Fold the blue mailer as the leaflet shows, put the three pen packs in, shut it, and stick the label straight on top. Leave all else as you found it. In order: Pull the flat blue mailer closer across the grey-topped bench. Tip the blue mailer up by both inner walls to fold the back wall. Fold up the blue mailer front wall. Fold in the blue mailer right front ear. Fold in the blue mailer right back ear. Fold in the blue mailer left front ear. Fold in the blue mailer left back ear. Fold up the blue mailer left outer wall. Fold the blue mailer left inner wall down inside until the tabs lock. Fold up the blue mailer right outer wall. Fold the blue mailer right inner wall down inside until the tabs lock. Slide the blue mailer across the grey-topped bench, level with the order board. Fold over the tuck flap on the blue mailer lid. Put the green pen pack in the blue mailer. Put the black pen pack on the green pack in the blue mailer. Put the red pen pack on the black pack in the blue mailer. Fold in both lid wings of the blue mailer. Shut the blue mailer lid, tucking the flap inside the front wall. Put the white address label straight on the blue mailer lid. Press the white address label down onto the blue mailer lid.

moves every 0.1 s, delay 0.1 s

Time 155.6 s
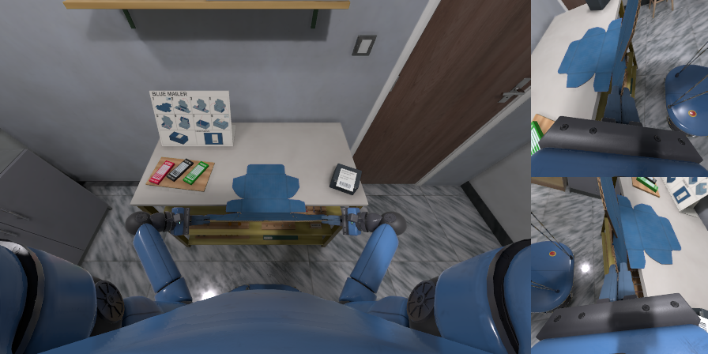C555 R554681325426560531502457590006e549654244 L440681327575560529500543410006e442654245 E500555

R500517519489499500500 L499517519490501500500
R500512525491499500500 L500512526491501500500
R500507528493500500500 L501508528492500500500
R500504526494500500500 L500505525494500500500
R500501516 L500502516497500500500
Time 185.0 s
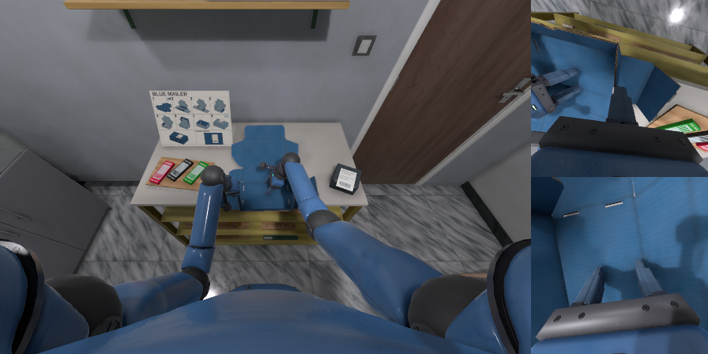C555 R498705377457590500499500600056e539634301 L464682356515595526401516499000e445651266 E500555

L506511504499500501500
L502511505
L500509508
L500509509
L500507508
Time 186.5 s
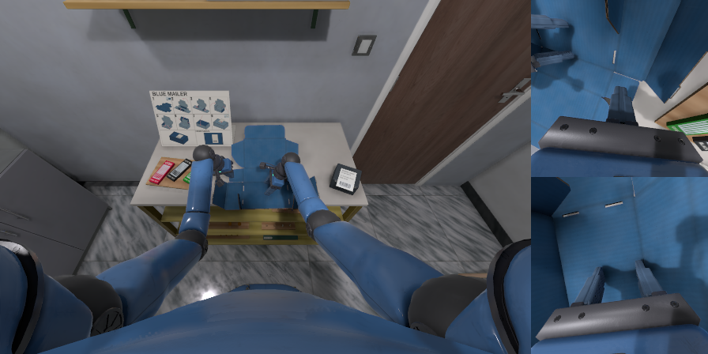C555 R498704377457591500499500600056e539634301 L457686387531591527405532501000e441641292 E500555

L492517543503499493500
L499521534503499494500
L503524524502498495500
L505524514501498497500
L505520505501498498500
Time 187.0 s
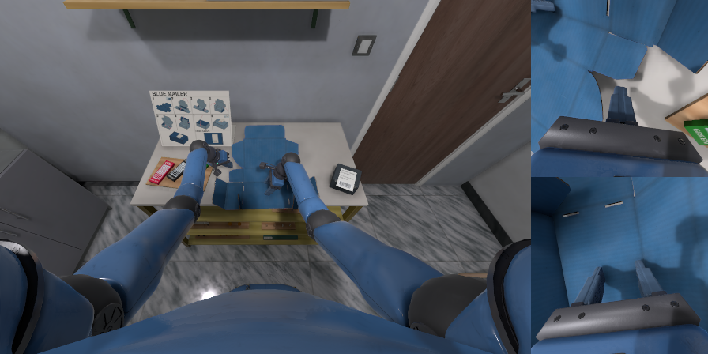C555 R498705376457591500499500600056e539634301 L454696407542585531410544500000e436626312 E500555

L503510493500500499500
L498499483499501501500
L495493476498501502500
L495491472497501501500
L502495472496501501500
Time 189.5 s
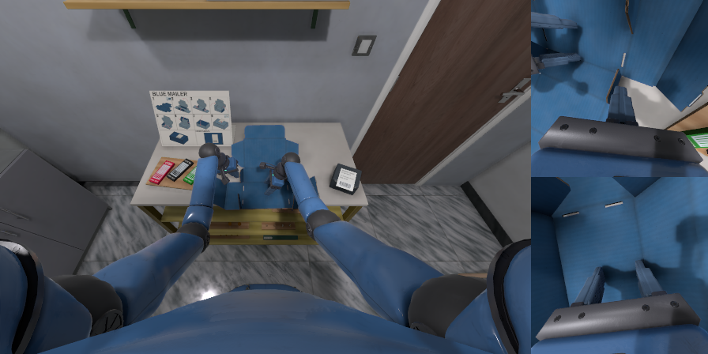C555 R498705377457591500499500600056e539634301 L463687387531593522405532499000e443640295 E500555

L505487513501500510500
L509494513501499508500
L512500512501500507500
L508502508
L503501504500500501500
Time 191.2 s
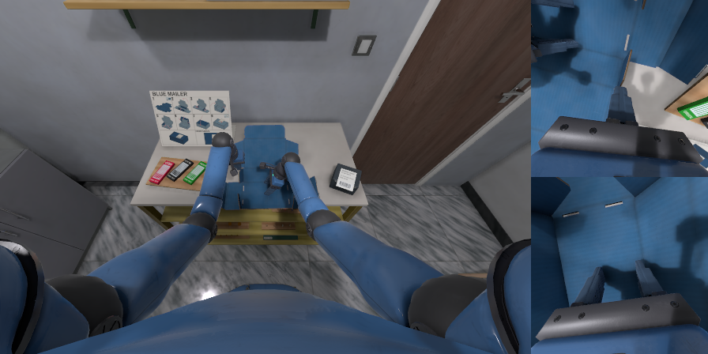C555 R498705377457590500499500600056e539634301 L466683393514596524401515500000e448636300 E500555

L500508490
L501509487
L501509486
L501504489
L500499493
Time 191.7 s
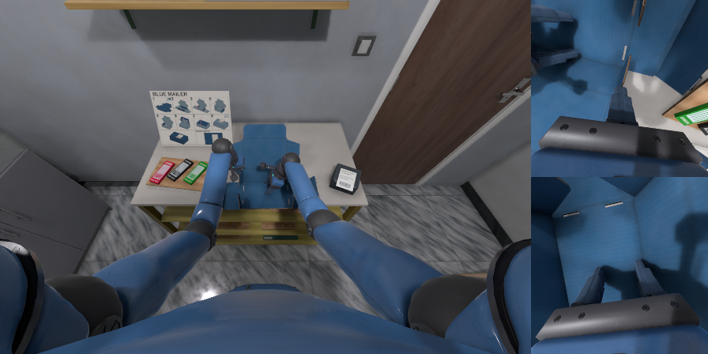C555 R498705377457590500499500600056e539633301 L466684388514596525401515500000e448639295 E500555

L498496493500500498500
L494497487501500495500
L489502477501500490500
L485507468502500486500
L483510461504499484500
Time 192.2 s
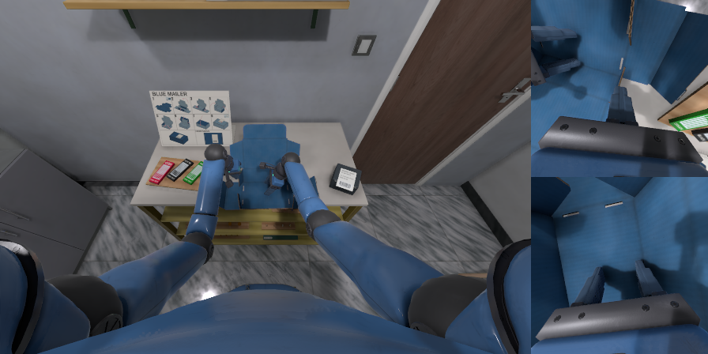C555 R498704377457590500499500600056e538634301 L463683379522594526403523500000e445644286 E500555

L483512457505499483500
L485514457505498483500
L486517458506496484500
L489521462507494485500
L492526466508493486500
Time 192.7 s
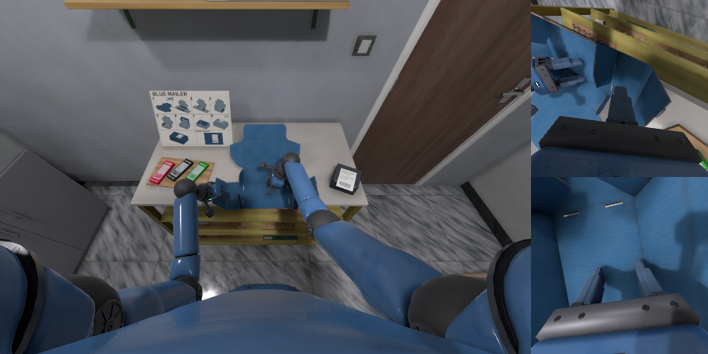C555 R498705377457591500499500600056e539634301 L454690355549580536415552500000e440653257 E500555

L495531473509491488500
L498535481510490489500
L501536490510490490500
L502535496510491492500
L501528501508492496500
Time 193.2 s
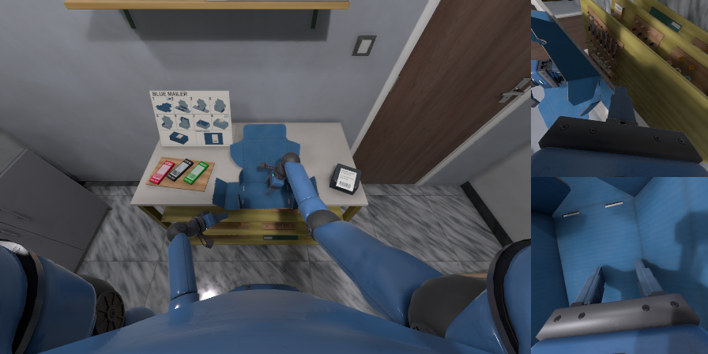C555 R498705377457590500499500600056e539634301 L452707342557558557430571498000e446653236 E500555

L501518504506494498500
L501509503
hold
L500501502
L500501502500500500500
hold
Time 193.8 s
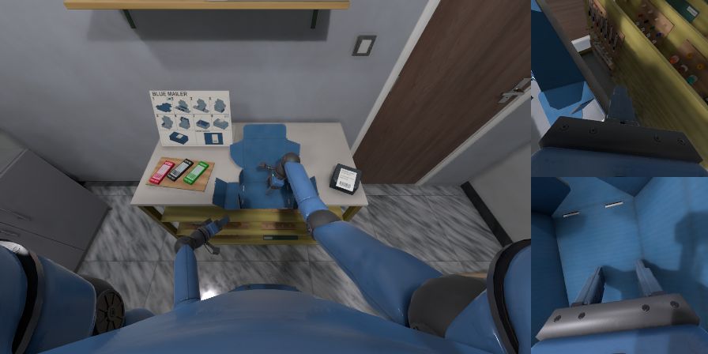C555 R498705377457590500499500600056e539634301 L452715342555550567433574499000e446653235 E500555

hold
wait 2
L501500502
L501499502
hold
L500501501
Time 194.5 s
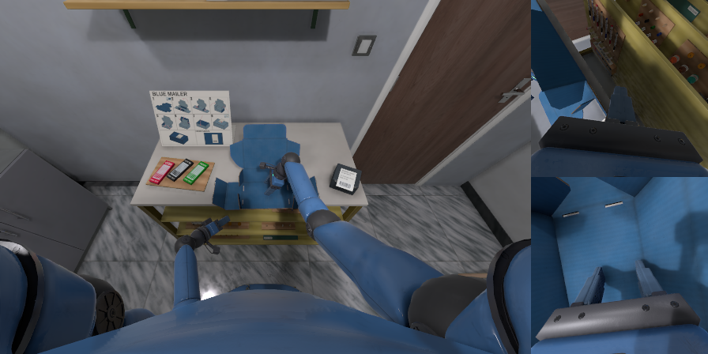C555 R498705377457590500499500600056e539634301 L452715342555549568433574500000e446653235 E500555

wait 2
L502501509
L504501517
L504500520
L504499518
L502492513500500499500
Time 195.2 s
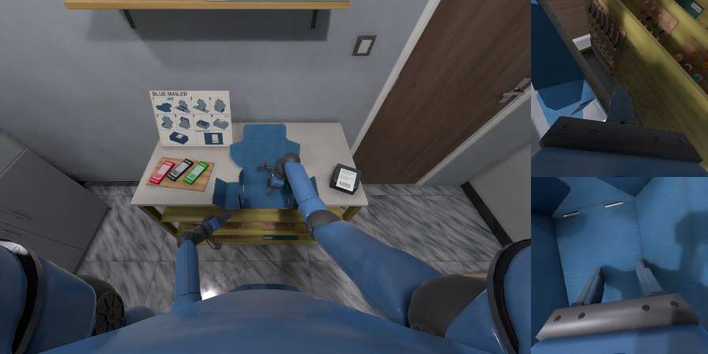C555 R498705377457590500499500600056e539634301 L454715347555549567433574500000e444653239 E500555

L500485506500500498500
L500479503500500496500
L501477503500500495510
L503477504500500494507
L505478505500500493510
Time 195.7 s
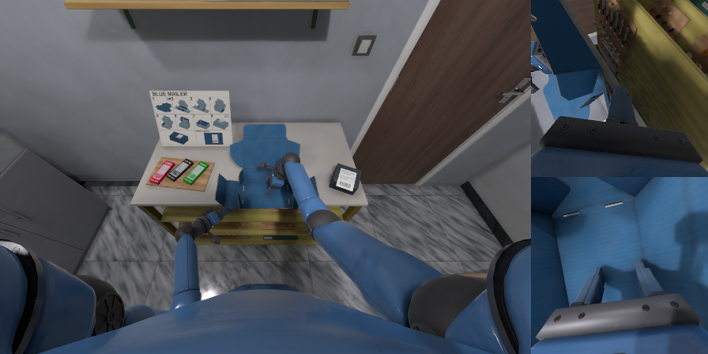C555 R498704377457590500499500600056e539634301 L454706350557547567437578500000e444653239 E500555

L506482508500500493500
L506487513499501494506
L504492519499503494500
L503495523499503495506
L503497524498503496500
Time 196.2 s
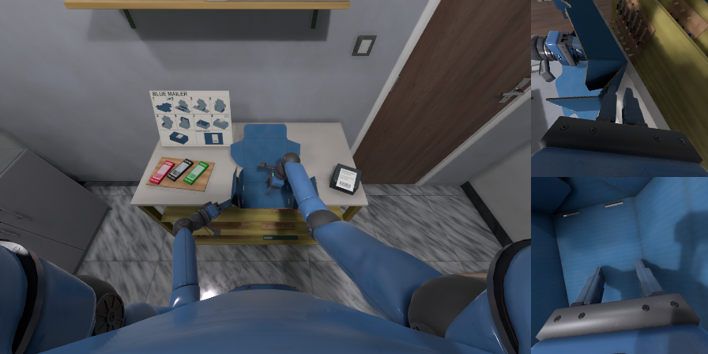C555 R498705377457590500500500600056e539634301 L457697355564540566447585500016e443654243 E500555

L504498524497504497505
L504498525497504497500
L503498525498503498500
L504497523499501498500
L505494520
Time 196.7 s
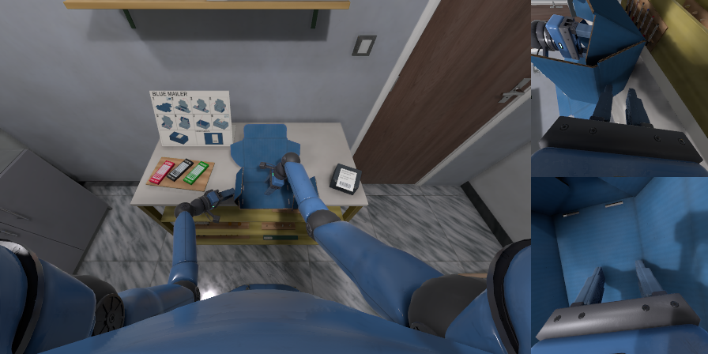C555 R498705377457591500500500600056e539634301 L459696368571539559452588500026e438653259 E500555

L507489516
L508485512500500500513
L509484509
L509485508500500500524
L509490506
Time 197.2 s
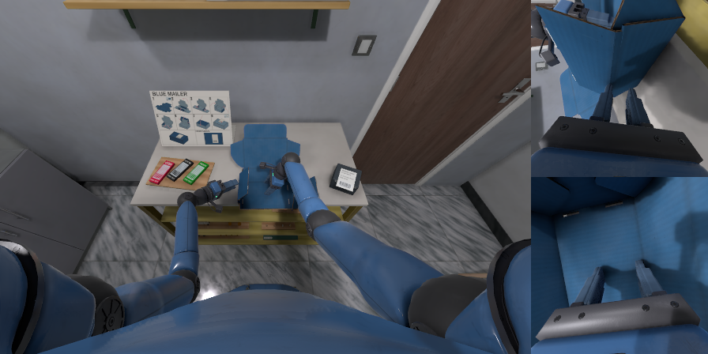C555 R498705377457590500500500600056e539634301 L462689375571538559453588500026e438652264 E500555

L508496503500500500520
L506500502
L506501501499500501500
L506501501499500503500
L506501501500500504500
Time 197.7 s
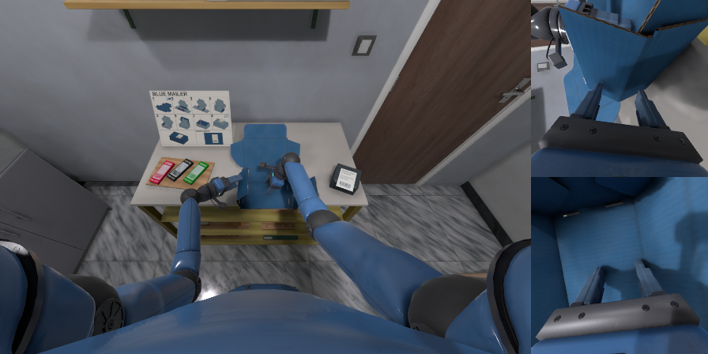C555 R498705377457590500500500600056e539634301 L466686376571538559452588500059e439652264 E500555

L504503502500500507500
L503505502500500511497
L502505502500500511500
L500505502499500509500
R501508498 L500504502499500506500
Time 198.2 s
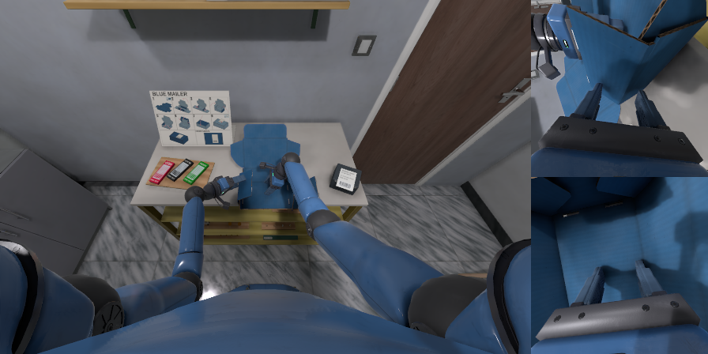C555 R498705377457590500500500600056e539634301 L468687376564548560440580500059e440652263 E500555

R501505498500499499509
R502497498
R504488498500499498520
R511480498500499495500
R519477497500499490527
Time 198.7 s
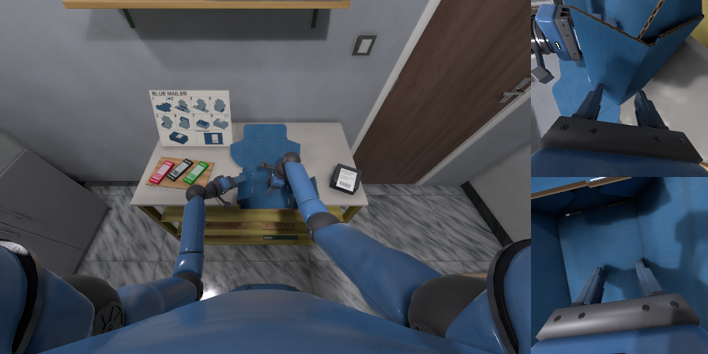C555 R499702376459591500499500600061e539635298 L468687376562551559437577500057e440652262 E500555

R526476497502499488500
R529475496503499487507
R530475495503500486500
R531477494503501486500
R532482495504502487500
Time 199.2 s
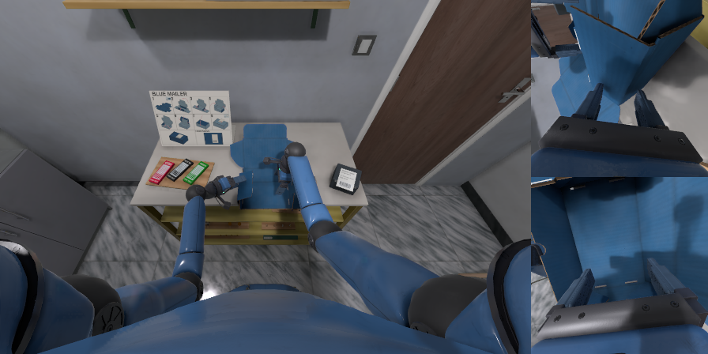C555 R513688373480598503498496600094e540639293 L468687376562551559437577500057e440652262 E500555

R531488495504502489500
R527495497504501491500
R521501499503500493500
R511502500501500496500
R503501501
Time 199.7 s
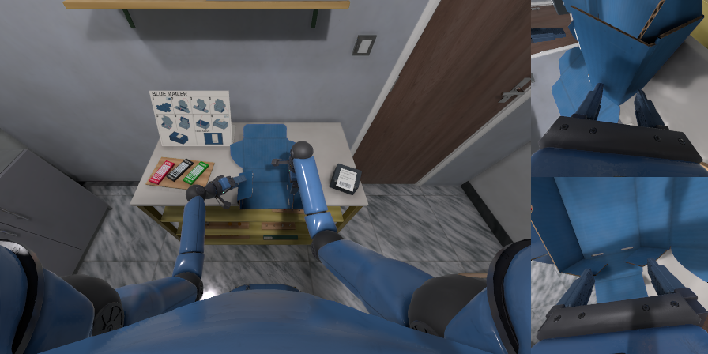C555 R528683370499599511499489599094e542643287 L468687376562551559437577500057e440652262 E500555

hold
hold
hold
R499504499498501500500
R498507498496501500500
R498510498495501500500
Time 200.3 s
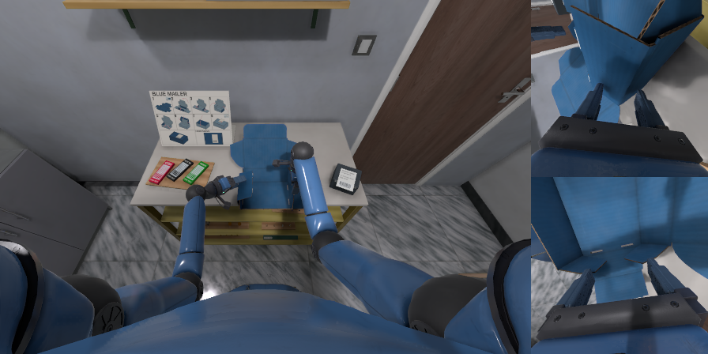C555 R529683370500599510500490599094e542642288 L468687376562551559437577500057e440652262 E500555

R499512499495501500500 L499502501500499500497
R500509500 L497499502500500498500
R500509499499500500483 L496495503499501496500
R500511499 L496493504499501496500
R500512498499500500466 L498495503500500497500
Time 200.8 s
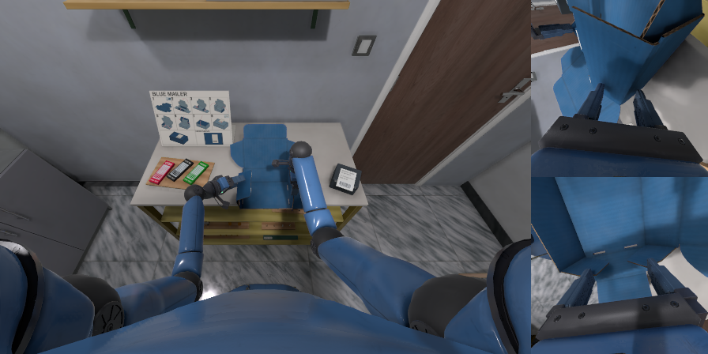C555 R529685370500600505501495600094e542641290 L467686377564549559439579500054e440652263 E500555

R499514497
R498513498499500500464
R498512498
R498511498499499501480
R497511498
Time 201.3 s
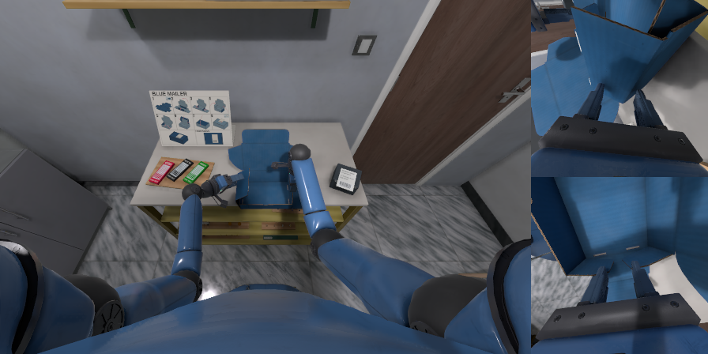C555 R528688369501600505501495600043e542642289 L467684377566548559441581500054e439652263 E500555

R497510498499500500486
R497512498497500500500
R498510498496500500500 L500500501
R499509498497500500500
hold
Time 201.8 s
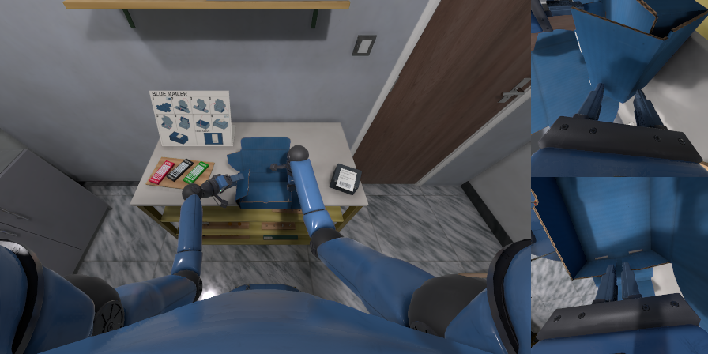C555 R527691369500600502500498600014e541641290 L467684377566547559441581500054e439652264 E500555

hold
L505505501500501502506
L510509501500501506500
L510510502499500510500
L508507502500500513491
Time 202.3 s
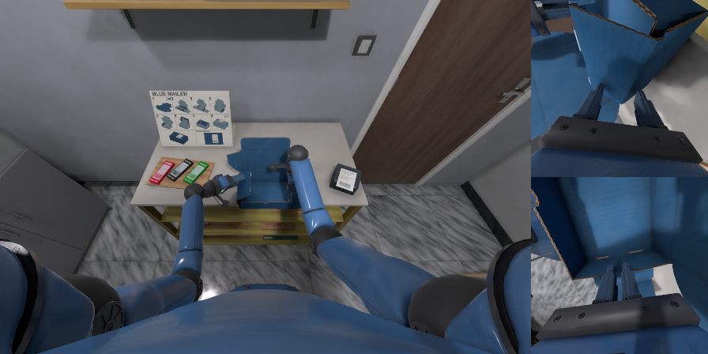C555 R527691369501600501500499600014e541641290 L469686377564550558438578501060e440652264 E500555

L506505501500500516500
L505505501499500518485
L503505501500500519500
L502506502500500519479
L503508501499500519500
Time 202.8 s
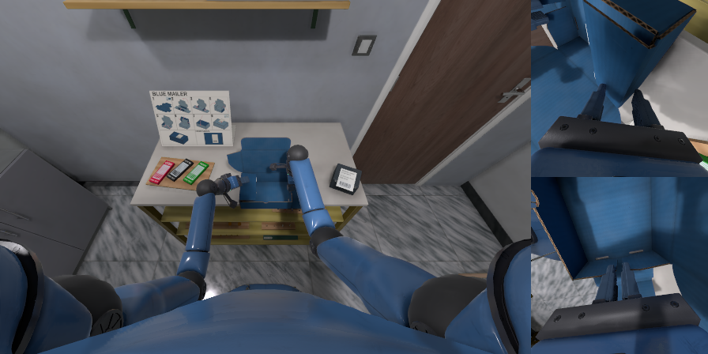C555 R527691369501600501500499600013e541641290 L471689377545567559417556501045e442652263 E500555

L505509501499500518490
L503512501500500517500
L503514501499501516500
L502518501498501515503
L500518501499501512497
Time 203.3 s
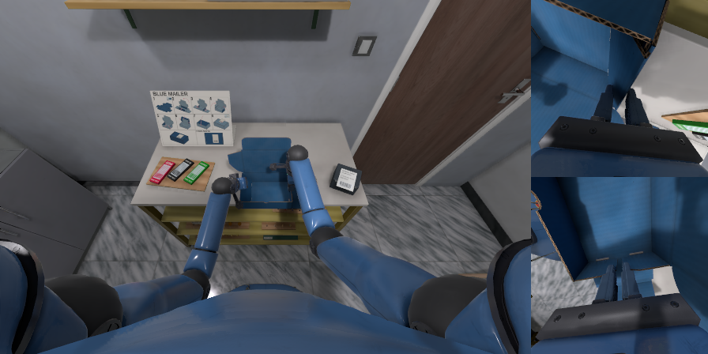C555 R527691369500600502500498600014e541641291 L471692378519578560403523501025e446652265 E500555

R501507499 L500519501499500507500
R501506499 L500523500498500503496
L498526500498500504500
R500506499 L496524500498500507495
R500506499498500500500 L495529500497500507500
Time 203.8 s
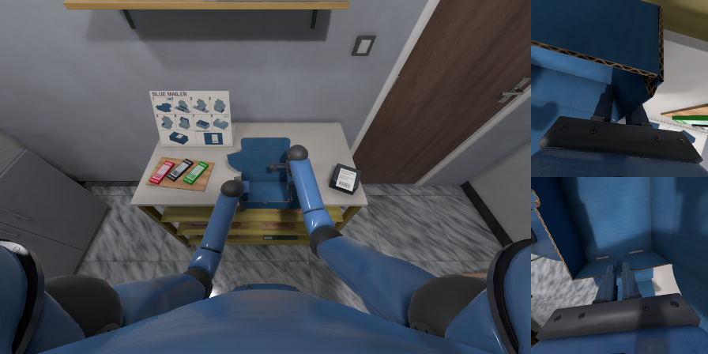C555 R526691369500600502500498600014e541641291 L470697378507579560400508501024e446652266 E500555

L495534500497499506500
L495532500497499504500
hold
L496524500
L496523500
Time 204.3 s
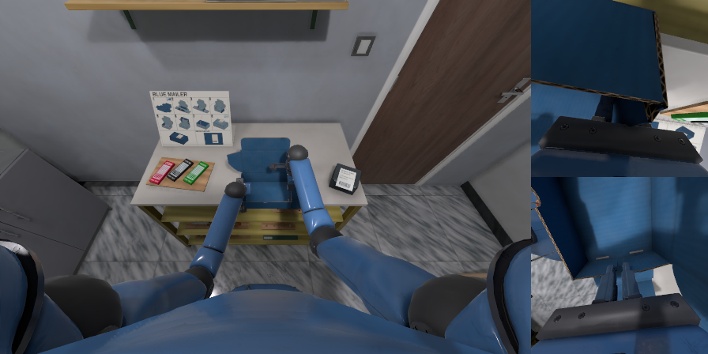C554 R526691370500600502500498600014e541641292 L470700378502580560400501501023e447651267 E500555

hold
hold
hold
hold
hold
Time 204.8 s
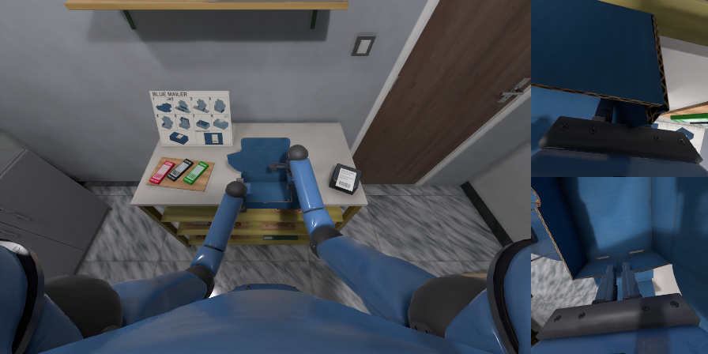C554 R526691369500600501500499600014e541641292 L470701378501581558400500501022e447651268 E500555

hold
hold
hold
L497515502502500500490
L497511502502500500490
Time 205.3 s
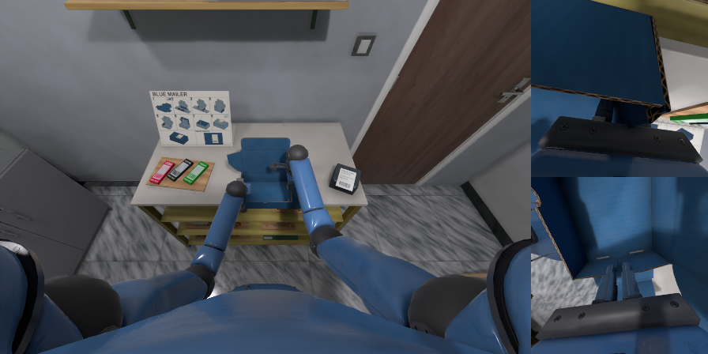C554 R526691369500600501500499600014e541641291 L469702378500582557400500500023e447651268 E500555

L497507502502501499490
L498504502502501499490
L500503502503501499495
hold
hold
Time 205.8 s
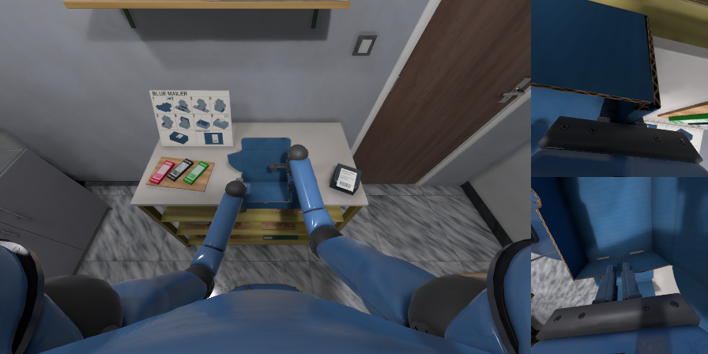C555 R527691368501600500500500600014e541641290 L469701377500582557400500500013e448651267 E500555

hold
hold
L501510502
L501515502
L500518502
L500519502
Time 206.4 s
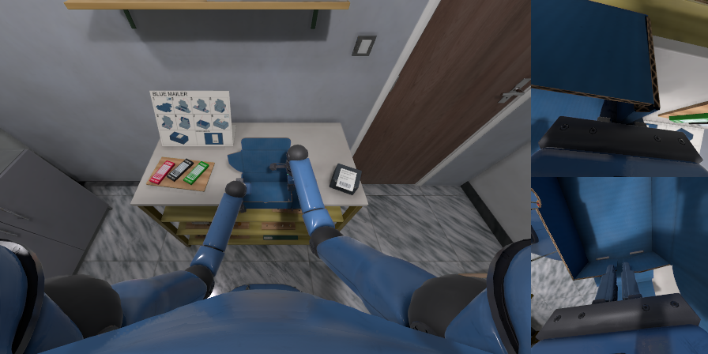C555 R527691369500600501501499600014e541641291 L469702378500582557400500501013e448651268 E500555

L500520502
L500520502502500499510
L500520502502500499505
hold
L500521502
L500519502
hold
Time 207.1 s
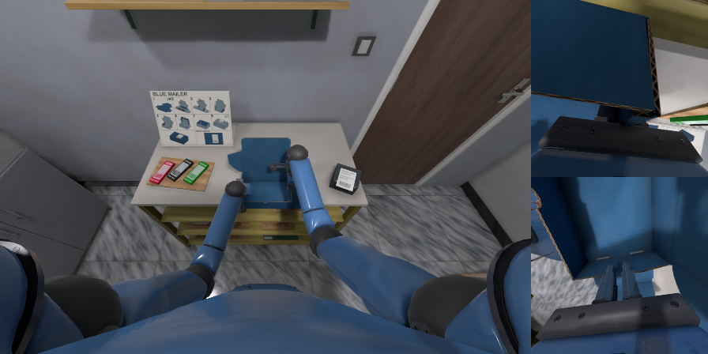C554 R527691369500600501500499600014e541641291 L469702378501582557400501501018e448651268 E500555

hold
L499520502
L499522502
hold
L499522502
hold
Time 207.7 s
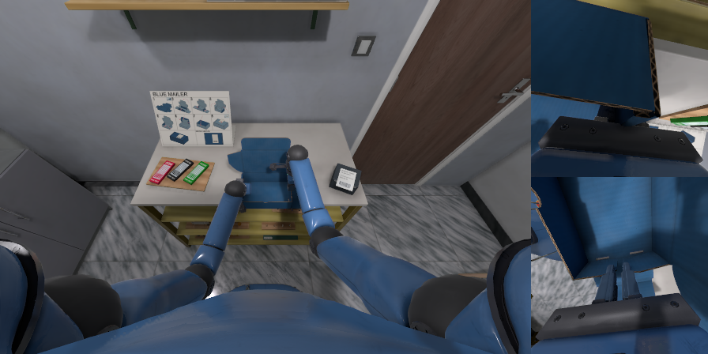C554 R527691369500600501501499600014e541641292 L469703378502583556400501501018e448651269 E500555

hold
hold
R500496500499500500504 L499517503504499501491
R501487500499500500506 L499511502
R502484501501497501500 L500506502504500500500
R503487499502494503500 L500503501
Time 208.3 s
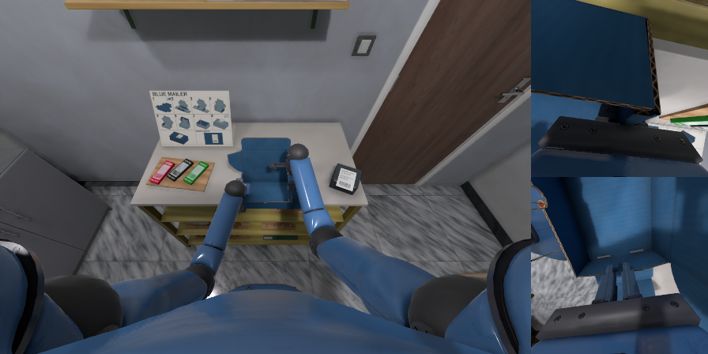C555 R527688368500600501501499600015e541641291 L469702377501583556400500501014e448651268 E500555

R505492493505490504500 L500502499
R508495490507487505500 L499502497503500500495
R509498488508486505500 L499503497
R509500488509485505496 L500504497501500500500
R509502487509485505500
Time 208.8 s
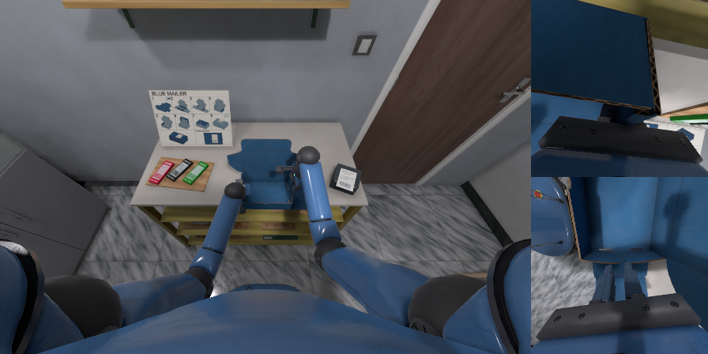C555 R530683363492599511481488597020e545646281 L469702376501581558400500502013e447651264 E500555

R510503486509485504494
R510504485510485504500
R509506485510486504496
R509508484510487503500
R509510484511487503500
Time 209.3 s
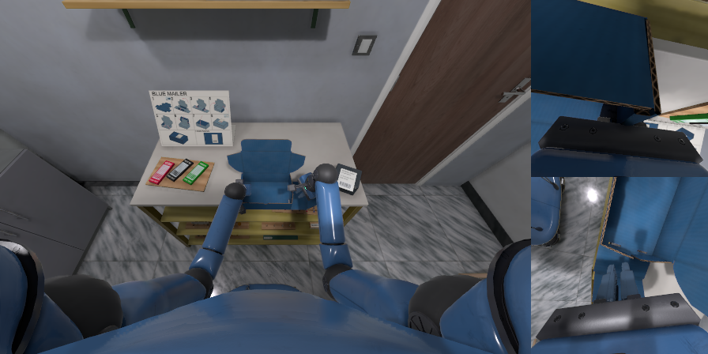C555 R535685355479594525456468584012e549651264 L469702376501581559400500502013e447651264 E500555

R509512484512487504500
R508513484512487504497
R507516484513488504500
R506519485513489504500
R505522486514490503500
